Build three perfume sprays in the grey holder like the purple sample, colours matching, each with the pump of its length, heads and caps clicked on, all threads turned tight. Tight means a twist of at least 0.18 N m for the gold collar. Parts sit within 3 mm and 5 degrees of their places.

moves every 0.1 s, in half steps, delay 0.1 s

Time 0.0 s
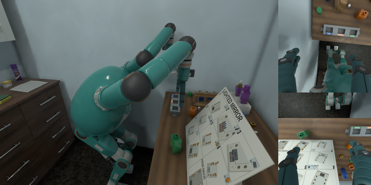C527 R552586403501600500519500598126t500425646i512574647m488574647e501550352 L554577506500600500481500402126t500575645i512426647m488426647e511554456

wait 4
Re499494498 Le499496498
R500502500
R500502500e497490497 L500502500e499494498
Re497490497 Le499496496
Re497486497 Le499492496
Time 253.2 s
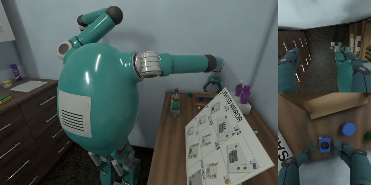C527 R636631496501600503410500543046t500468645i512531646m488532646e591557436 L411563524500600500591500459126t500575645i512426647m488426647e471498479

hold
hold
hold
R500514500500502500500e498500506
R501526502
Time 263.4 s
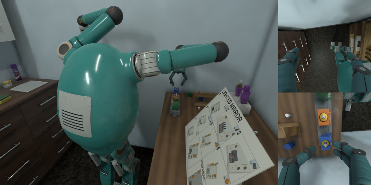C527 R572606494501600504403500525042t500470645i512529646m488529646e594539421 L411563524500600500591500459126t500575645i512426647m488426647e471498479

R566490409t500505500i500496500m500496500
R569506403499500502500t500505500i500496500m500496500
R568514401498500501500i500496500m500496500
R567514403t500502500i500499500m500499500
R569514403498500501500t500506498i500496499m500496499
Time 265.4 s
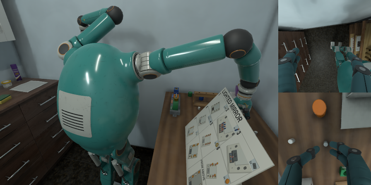C527 R629631409496600501403496525025t500478645i512521647m488521647e584524376 L411563524500600500591500459126t500575645i512426647m488426647e471498479

hold
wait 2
R500502500
R498506499
R498510501
R499510502
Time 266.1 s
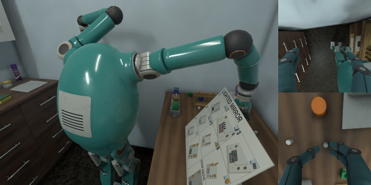C527 R629632409497600501403497525025t500478645i512521647m488521647e585524376 L411563524500600500591500459126t500575645i512426647m488426647e471498479

R500510500
R500510500
R500510500
R500510500
R500510500
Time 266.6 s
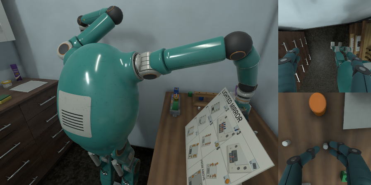C527 R629635409497600501403497525025t500478645i512521647m488521647e586526377 L411563524500600500591500459126t500575645i512426647m488426647e471498479

R500510500
R500508500
R500506500
R500506500
R500506500
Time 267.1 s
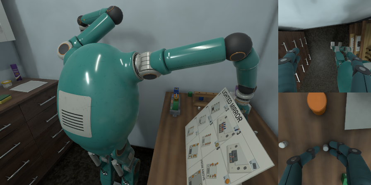C527 R629637409497600501403497525025t500478645i512521647m488521647e586527378 L411563524500600500591500459126t500575645i512426647m488426647e471498479

R500506500
R500506500
R500500500
hold
hold
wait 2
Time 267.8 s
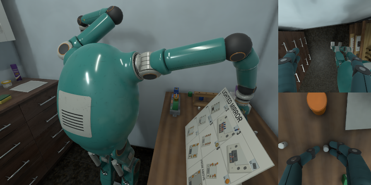C527 R629638409497600501403497525025t500479645i512521647m488521647e586527379 L411563524500600500591500459126t500575645i512426647m488426647e471498479

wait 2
R500498500t500503501i500496500m500495500
Rt500504500i500495500
Rt500505500i500495500m500494500
Rt500506500i500495500m500494500
Rt500505500i500495500m500494500
Rt500505500i500495500
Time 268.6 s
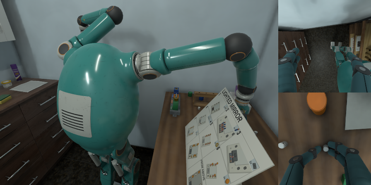C527 R629638409497600501403497525015t500483646i512516647m488515647e586527379 L411563524500600500591500459126t500575645i512426647m488426647e471498479

Rt500503499i500498499m500497499
Rt500506498i500496498m500495498
hold
Rt500504498i500497499
hold
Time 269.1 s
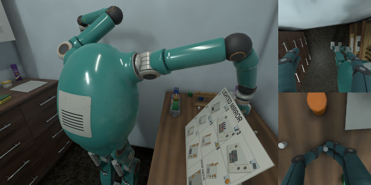C527 R629638409497600501403497525006t500488645i512511646m488511647e586527379 L411563524500600500591500459126t500575645i512426647m488426647e471498479

hold
R499482502
R498462506
R491442518
R479432538
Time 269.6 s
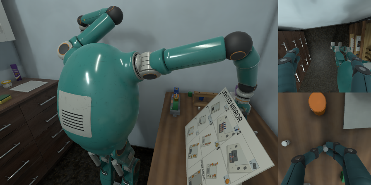C527 R629634410497600501403497525005t500488645i512511646m488511647e585525377 L411563524500600500591500459126t500575645i512426647m488426647e471498479

R467438565
R458454590
R452466601
R448470602
R443470598
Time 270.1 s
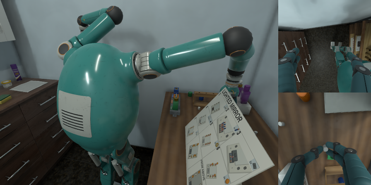C527 R620619428497600501403497525005t500488645i512511646m488511647e584522376 L411563524500600500591500459126t500575645i512426647m488426647e471498479

R438470595
R431470588
R424470584
R418470576
R413470571
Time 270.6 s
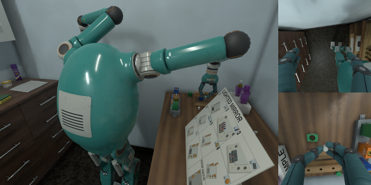C527 R603611453497600501403497525005t500488645i512511646m488511647e588526384 L411563524500600500591500459126t500575645i512426647m488426647e471498479

R407470563
R402470557
R401472555e514510560
R404480554e511510570
R421510544
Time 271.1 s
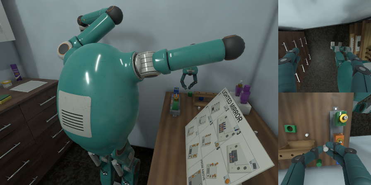C527 R578603471497600501403497525005t500488645i512511646m488511646e593530397 L411563524500600500591500459126t500575645i512426647m488426647e471498479

R442550529
R470552516
R489544503
R498524499
hold
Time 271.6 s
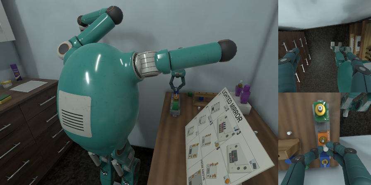C527 R565611478497600501403497525005t500488645i512511646m488511647e595536410 L411563524500600500591500459126t500575645i512426647m488426647e471498479

hold
hold
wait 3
R501500498
R504502495
R505502491502500501500
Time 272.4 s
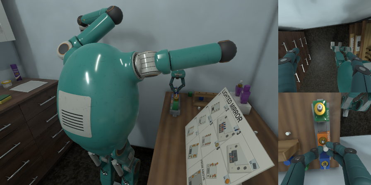C527 R565612478497600501403497525005t500488645i512511646m488511647e595537410 L411563524500600500591500459126t500575645i512426647m488426647e471498479

R503502488
R503502490502500501500
R502504492
R502506494
R501506498
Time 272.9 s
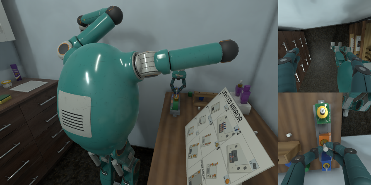C527 R566613475497600502403496525005t500488645i512511646m488511647e595536406 L411563524500600500591500459126t500575645i512426647m488426647e471498479

R500506500
R500506500
R500506500
R502506501
R502506501
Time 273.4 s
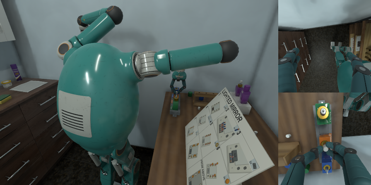C527 R566615475496600502403496525005t500488645i512511646m488511646e595536406 L411563524500600500591500459126t500575645i512426647m488426647e471498479

R500506500
R500506500
R500506500
R500506500
R500506500
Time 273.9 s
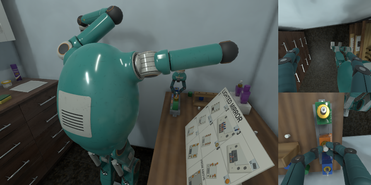C527 R566616475497600502403496525005t500488645i512511646m488511646e595537407 L411563524500600500591500459126t500575645i512426647m488426647e471498479

R500500500t500504499i500497499m500495498
hold
hold
hold
Ri500497499
R500500500
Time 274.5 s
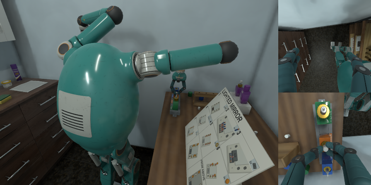C527 R566616475497600502403496525005t500488645i512510646m488510646e595537407 L411563524500600500591500459126t500575645i512426647m488426647e471498479

Rt500503499i500498499m500497499
Rt500501500i500499500m500499500
Rt500499500i500501500m500501500
Rt500497500i500503500m500503500
Rt500496500i500504500m500504500
Ri500504500
hold
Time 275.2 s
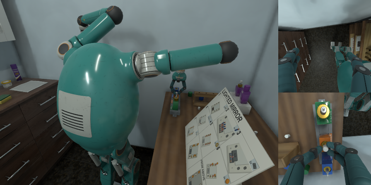C527 R566616475497600502403496525011t500485645i512513646m488513646e595537407 L411563524500600500591500459126t500575645i512426647m488426647e471498479

Rt500498500m500502500
R500496500i500502501m500502500
R500488500
R498478499t500499500
R496474501m500501500
R491476504
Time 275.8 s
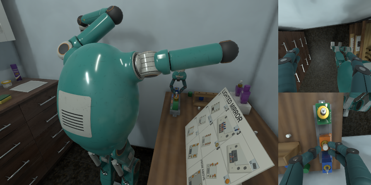C527 R566614475496600502403496525016t500483645i512516647m488516647e595536406 L411563524500600500591500459126t500575645i512426647m488426647e471498479

R482486505497500497500
R476498505495500495500
R479510507497500495500
R486514504
R494514500
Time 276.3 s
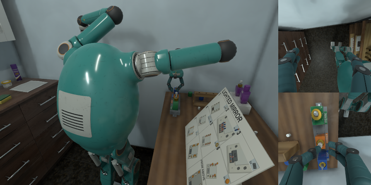C527 R562611476499600500403499525017t500482645i512516647m488517647e595537410 L411563524500600500591500459126t500575645i512426647m488426647e471498479

R498512499
R498514499
R498516499498500499500t500499501
R498520499
R498520499t500497502
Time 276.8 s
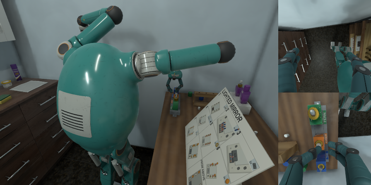C527 R561613477501600500403501526015t500484644i512516647m488517647e595538412 L410563523500600500591500459126t500575645i512426647m488426647e471498479

R498520499
Rt500496503
R498520499t500495503
hold
Rt500494504
hold
R498514499t500493504
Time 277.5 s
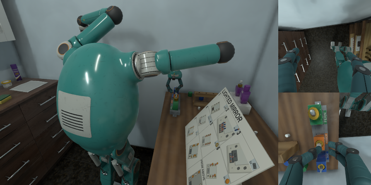C527 R561613477502600500403502526015t500484644i512516647m488517647e595538413 L410563523500600500591500459126t500575645i512426647m488426647e471498479

R498500499t500493504
R503478497t500493504
R516446488
R532430474501504502500t500497499i500504500m500504500
R558458450501508502500t500501498
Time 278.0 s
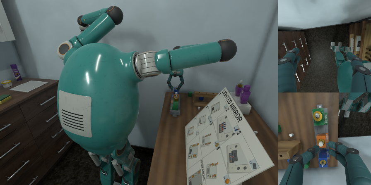C527 R563606475500600500403500526023t500477648i512516647m488517647e595535410 L411563524500600500591500459126t500575645i512426647m488426647e471498479

R581492434501508502500t500501497m500503500
R592510426500508500500t500502498
R594516427500510500500
R591518428500510500500
R592518426500510500500
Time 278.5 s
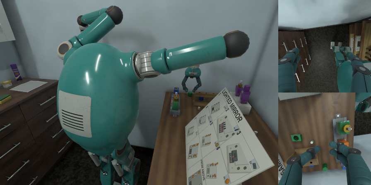C527 R585605457499600501406499534024t500479645i512520647m488520647e589526386 L411563524500600500591500459126t500575645i512426647m488426647e471498479

R592518426500510500500
R592518426500510500500
R592518426500510500500e484492470
R592518426500510500500
R591516428500508500500
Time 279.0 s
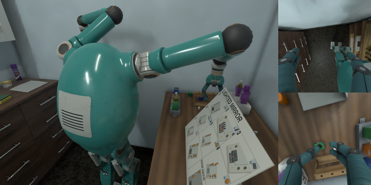C527 R609609436498600501409498542024t500479645i512520647m488520647e582520374 L411563524500600500591500459126t500575645i512426647m488426647e471498479

R590518426500508500500
R592516426500510500500
R592518426500510500500
R591518428500510500500
R591520428500510500500
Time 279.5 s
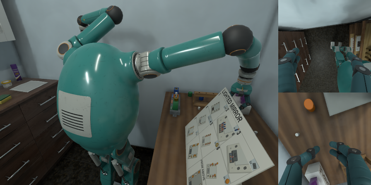C527 R633614416497600502414497550024t500479645i512520647m488520647e582521373 L411563524500600500591500459126t500575645i512426647m488426647e471498479

R592522426500510500500
R584530432498508499500
R565552448498506499500
R543568466
R521562483
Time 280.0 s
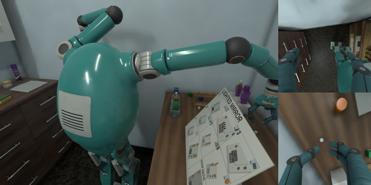C527 R653624399496600502417496556024t500479645i512520647m488520647e589530383 L411563524500600500591500459126t500575645i512426647m488426647e471498479

R505544495
R500522500
hold
hold
R500500500
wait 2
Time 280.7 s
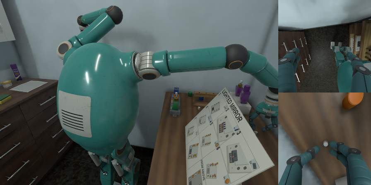C527 R655632398497600502417496556024t500479645i512520647m488520647e592537387 L411563524500600500591500459126t500575645i512426647m488426647e471498479

hold
R498504499
R499508498
R499510498
R498510499
R498510499
R498512499
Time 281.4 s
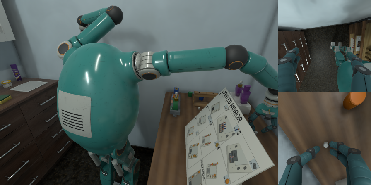C527 R655633398497600502417497556024t500479645i512520647m488520647e592538387 L411563524500600500591500459126t500575645i512426647m488426647e471498479

R500512500
R500510500
R500508500
R500508500
R502508501
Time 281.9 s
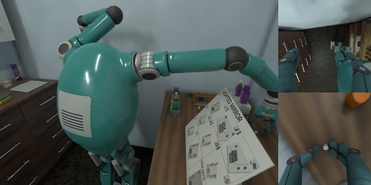C527 R654636398497600502417496556024t500479645i512520647m488520647e593539388 L411563524500600500591500459126t500575645i512426647m488426647e471498479

R500508500
R500506500
R500506500
R500506500
R500500500
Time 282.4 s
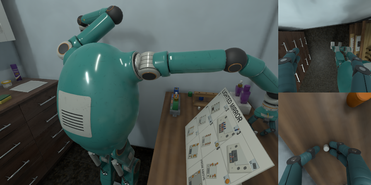C527 R655638398497600502417496556024t500479645i512520647m488520647e593541388 L411563524500600500591500459126t500575645i512426647m488426647e471498479

hold
Rt500499501
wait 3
R498500499t500499500
Rt500504500i500495500m500496500
R498498499t500505500m500495500
Rt500506500i500495500m500495500
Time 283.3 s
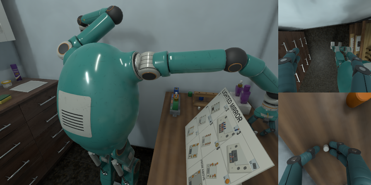C527 R654638398497600502417497556024t500479646i512520647m488520647e593540388 L411563524500600500591500459126t500575645i512426647m488426647e471498479

Rt500505500i500494500m500495500
Rt500505500i500495500m500495500
Rt500505500i500495500m500495500
Rt500503499i500498499m500498499
Rt500506497i500496498m500496498
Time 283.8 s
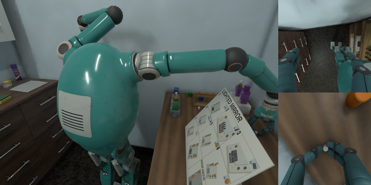C527 R654638398497600502417496556008t500487646i512512647m488513647e593540388 L411563524500600500591500459126t500575645i512426647m488426647e471498479

Rt500506497i500495498m500495498
hold
Rt500505498m500495498
hold
Rm500495498
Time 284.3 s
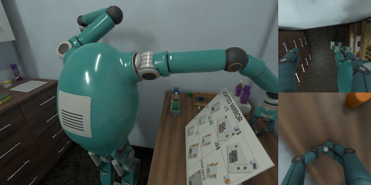C527 R654638398497600502417496556004t500489645i512510646m488512646e593540388 L411563524500600500591500459126t500575645i512426647m488426647e471498479

R499498502
R499482502
R497462503
R484440518
R466428540m500495498
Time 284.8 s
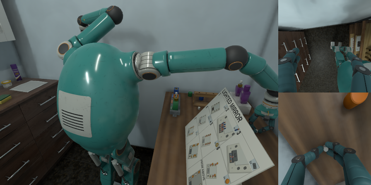C527 R654634398497600502417497556004t500489645i512510646m488512646e592537387 L411563524500600500591500459126t500575645i512426647m488426647e471498479

R444438565t500506498
R429458582
R422470590
R422474592
R422474592
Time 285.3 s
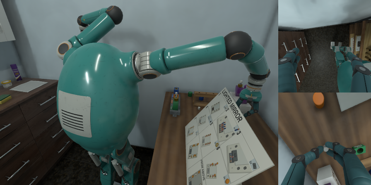C527 R639620416498600502417497556004t500489645i512510646m488512646e586525379 L411563524500600500591500459126t500575645i512426647m488426647e471498479

R422474592
R422474592
R420474591
R420474591
R422472592
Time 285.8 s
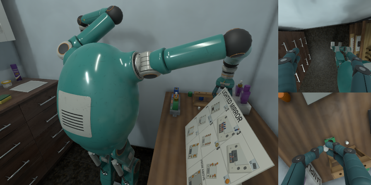C527 R619612441498600502417497556004t500489645i512510646m488512646e586524380 L411563524500600500591500459126t500575645i512426647m488426647e471498479

R422474590
R422474592
R422474592
R422472592e520518570
R422472590e514512581
